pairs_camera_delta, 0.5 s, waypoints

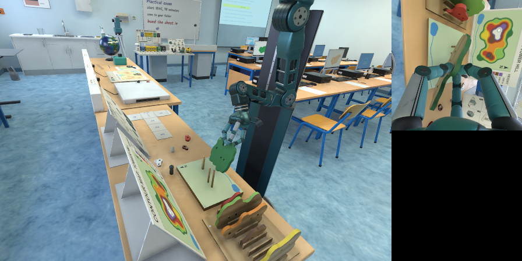R 143 55 821, -45 87 -20, -82 -49 -31, 4, tips 0 -17 151, 6 4 148, -6 4 147. Base. Camera 1407, 7 -87 -49

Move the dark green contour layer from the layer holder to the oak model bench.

position x=-28 y=-22 z=+142 rotation rx=+9.8 ry=-0.8 rz=+19.4 grip=-4 thumb thumb_x=+0 thumb_y=+27 thumb_z=-18 index index_x=-10 index_y=-17 index_z=-11 middle middle_x=+7 middle_y=-14 middle_z=-8 | base forward=+0 left=+0 turn_left=+0.0
